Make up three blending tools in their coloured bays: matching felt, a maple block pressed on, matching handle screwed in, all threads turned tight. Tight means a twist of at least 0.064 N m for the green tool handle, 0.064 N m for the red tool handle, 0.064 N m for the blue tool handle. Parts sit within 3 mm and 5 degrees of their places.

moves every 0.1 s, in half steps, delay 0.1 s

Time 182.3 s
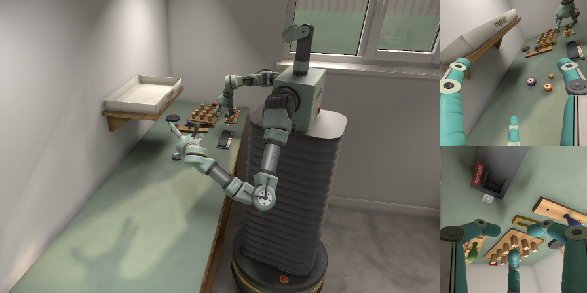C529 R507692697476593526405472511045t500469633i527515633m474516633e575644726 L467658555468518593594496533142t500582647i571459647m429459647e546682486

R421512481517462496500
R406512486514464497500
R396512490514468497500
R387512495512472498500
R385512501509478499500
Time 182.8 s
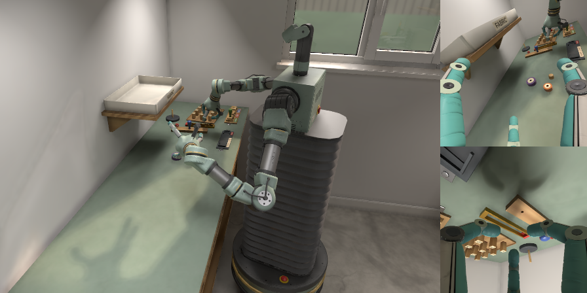C529 R486696693472591530405477481045t500469633i527515633m474516633e561649716 L467658555468517593594496533142t500582647i571459647m429459647e546682486

R392510506506484500500
R407506510506490500500
R432502509504494502500
R454500507
R478498506
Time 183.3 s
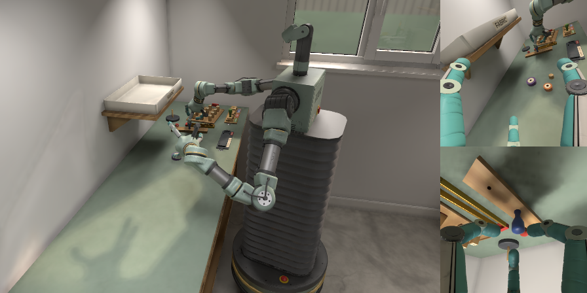C529 R464698694470590531407480470045t500469633i527515633m474516633e547650703 L467658555468517593594496533142t500582647i571459647m429459647e546682486

R492498503
hold
hold
hold
R501506503
R498514506
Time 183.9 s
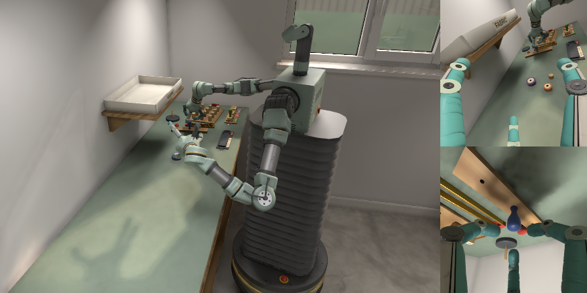C529 R461698695469590531407479470045t500469633i527515633m474516633e545649701 L467658555468517593594496533142t500582647i571459647m429459647e546682486

R494524509
R494528510499500502500
R494528509
R497520507t500502500i496498500m504498500
R498508504t500510500i489494500m510494500
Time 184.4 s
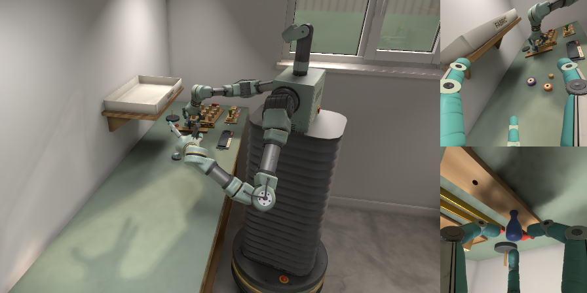C529 R460705696469590531407478470045t500469633i527515633m474516633e545652700 L467658555468517593594496533142t500582647i571459647m429459647e546682486

Rm510494500
Rt500502499i498499499m502499499
Rt500502499i498499498m502498498
Rt500503498i496497497m503498497
Rt500504498
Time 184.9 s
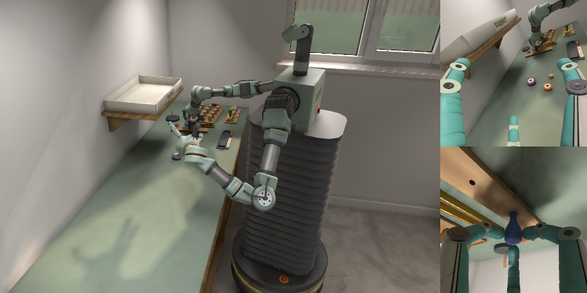C529 R459705697469590531407478470028t500477632i519511632m482511632e545652699 L467658555468517593594496533142t500582647i571459647m429459647e546682486

Rt500504498m504498498
Ri496496497
Rt500504499i496496498
R504498502m501499500
hold
R504498502
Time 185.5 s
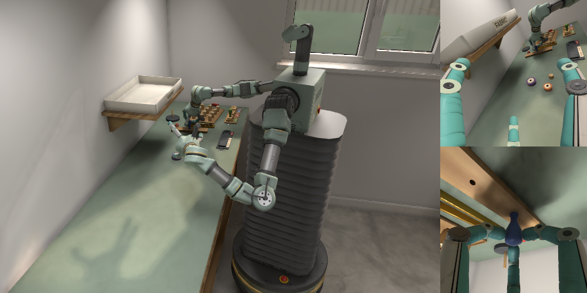C529 R459705697469590531407478470023t500479632i517512632m486508629e545652699 L467658555468517593594496533142t500582647i571459647m429459647e546682486

hold
hold
R504492502
R504486502
R502478501t500504498i496494497
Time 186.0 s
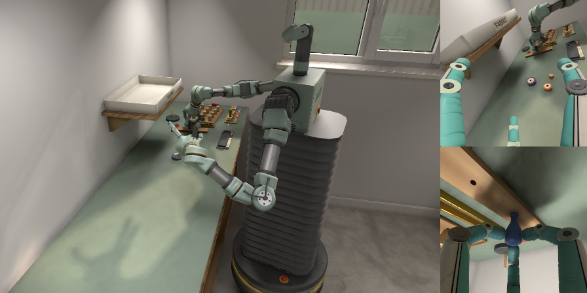C529 R459705697469590531407478470022t500479632i517512632m487508630e545652700 L467658555468517593594496533142t500582647i571459647m429459647e546682486

R502474501
R502474501
R504480500
R504488500
hold
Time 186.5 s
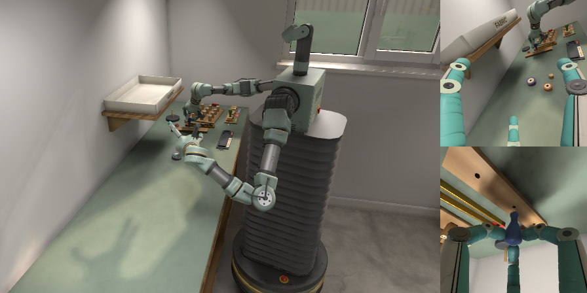C529 R459701697469590531407478470022t500479633i517512632m487508630e545650700 L467658555468517593594496533142t500582647i571459647m429459647e546682486

R502496501
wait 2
R511494509500498500500
R521490522500494500500
R539484542500488500500
R552480558500482500500
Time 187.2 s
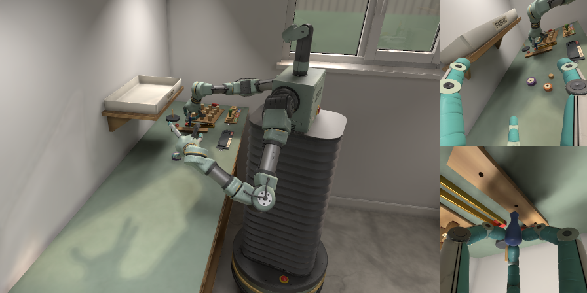C529 R461700698469590530408478469022t500479633i517512632m487508630e546650702 L467658554468517593594495533142t500582647i571459647m429459647e546682486

R566476577500476500500
R577472587500470500500
R583470594501468498500i497493497
R583468594500468500500
R583470594500470500500
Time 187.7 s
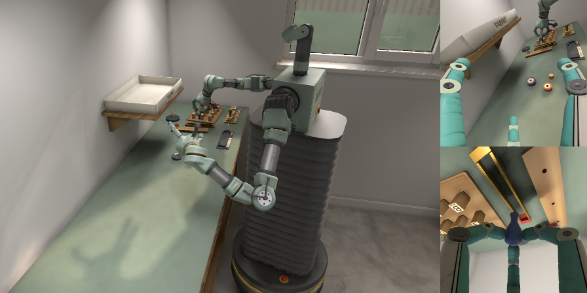C529 R475695715464590524415479451022t500479633i517512632m487508630e564648719 L467658555468517593594496533142t500582647i571459647m429459647e546682486

R583470594500470500500
R583472594503468499500
R583472594503468499500
R582474596503468499500
R582472596500470500500
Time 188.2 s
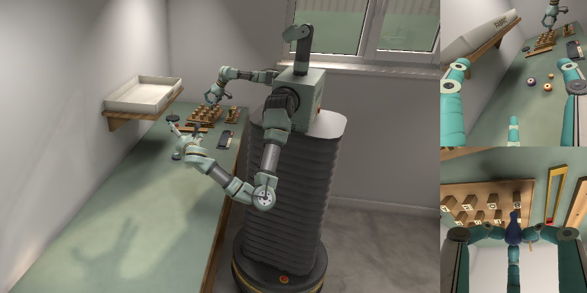C529 R494689736459590515430480432022t500478633i518511632m487508630e587644731 L467658555468517593594496533142t500582647i571459647m429459647e546682486

R582474596500468500500
R583476594502468501500
R583478594503468499500
R581482593503468499500
R577492587503470499500
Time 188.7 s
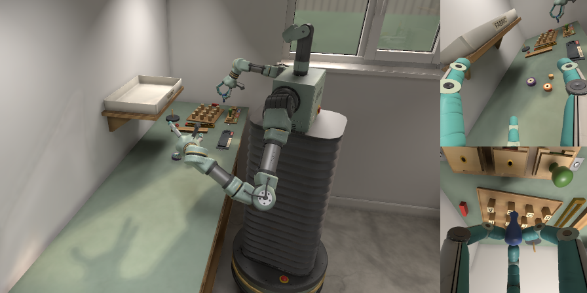C529 R512684757457590505448480417022t500478633i518511632m487508630e605638735 L467658555468518593594496533142t500582647i571459647m429459647e546682486

R568506577502474501500
R555526561503480499500
R538544544503486499500
R523554522503492499500
R511554509502496501500
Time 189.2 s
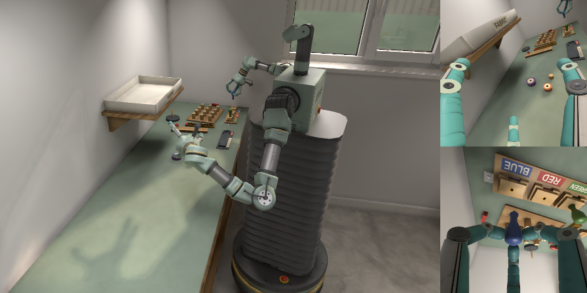C529 R526687774458591497465481408022t500478633i518511632m487508630e609638736 L467658555468518593594496533142t500582647i571459647m429459647e546682486

R504544502
R501530498
R501514498
hold
hold
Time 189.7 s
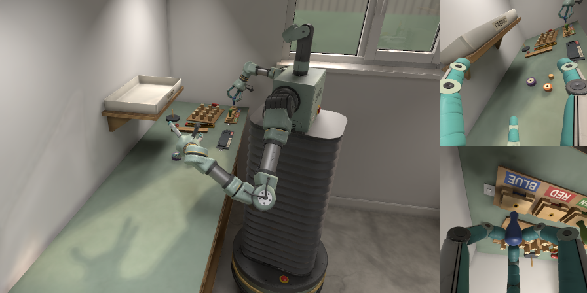C529 R528697775457590497467481407022t500478633i518511632m487508630e609642735 L467658555468518593594496533142t500582647i571459647m429459647e546682486

hold
hold
hold
R500496496
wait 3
R503500497
R503504497
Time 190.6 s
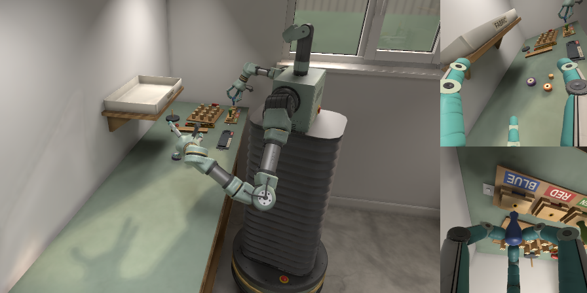C529 R527697775457590497467481408022t500478633i518511632m487508630e609642735 L467658555468518593594496533142t500582647i571459647m429459647e546682486

R505510498499498502500
R505512498
R503514497
R502514496
R501512498
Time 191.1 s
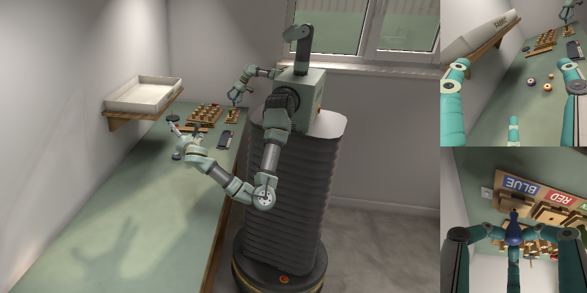C529 R528699775457590496468481407022t500478633i518511632m487508630e610643734 L467658555468518593594496533142t500582647i571459647m429459647e546682486

R503508499498500499500
hold
R501500498
hold
hold
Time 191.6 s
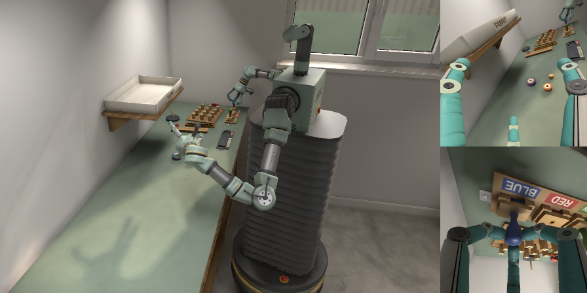C529 R528701775457590496468480407022t500479633i518511632m487508630e609644734 L467658555468518593594496533142t500582647i571459647m429459647e546682486

Rt500503498i498496498
Rt500501499i499498499
Rt500499500i501500500m499500500
R502498496502498501500t500498500i502501500m498501500
R503496497503494497500t500496500i503502500m497502500
R503494499507486494500t500495500i504502500m496503500
R503494499512476492500t500493501i507503501m491506502
R503496499516468487500t500495500m491505502
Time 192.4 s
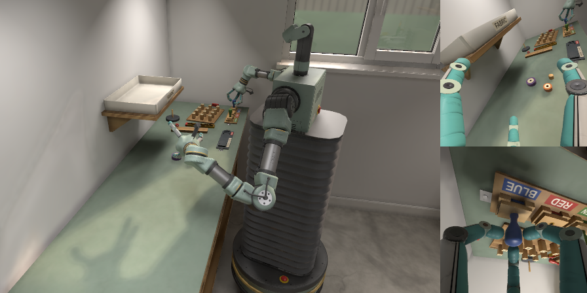C529 R528702774459591496471482406029t500474632i520513632m484509629e608644734 L467658555468518593594496533142t500582647i571459647m429459647e546682486

R503496499517464485500t500497500i504502500m493504502
R503494499516462483500m496502502
R505496498515462484500
R505496498515462484500
R505496498513460484500m499501500
